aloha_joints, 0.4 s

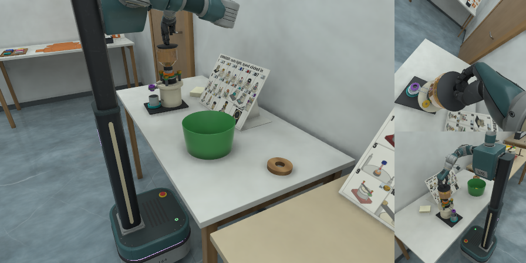R joints 73 1 -87 115 56 -69 34, 288 250 1098, 0 -2 -100, 17 99 -2, 16, tips 15 31 124, 24 60 126, 6 62 125, -10 42 56, -22 41 51. Torso joints 845. Base. Camera -184 -1089 1333, 37 80 -48, 90 -44 -4
[1.271, 0.018, -1.516, 2.013, 0.970, -1.212, 0.599, 0.16, 0.015, 0.031, 0.124, 0.024, 0.060, 0.126, 0.006, 0.062, 0.125, -0.010, 0.042, 0.056, -0.022, 0.041, 0.051, 0.845, 0.000, 0.000, 0.000]

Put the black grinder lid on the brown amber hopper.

[1.242, 0.023, -1.517, 1.992, 1.002, -1.189, 0.585, 0.01, 0.016, 0.045, 0.120, 0.022, 0.052, 0.123, 0.005, 0.057, 0.122, -0.010, 0.041, 0.057, -0.021, 0.041, 0.051, 0.845, 0.000, 0.000, 0.000]
